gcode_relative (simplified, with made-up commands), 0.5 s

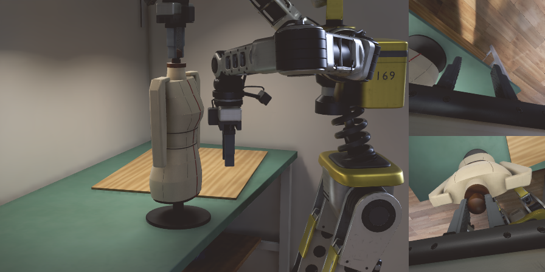R 435 14 428, 0 0 -100, -45 -89 -1, 28. L 320 200 206, 0 0 -100, 0 100 0, 52. Base. Camera 428 1486 524, -4 -98 -20, -100 4 0

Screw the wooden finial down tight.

T1 G91 G1 X0.0 Y-0.4 Z-2.5 A0.3 B0.2 C-42.2 S0.5
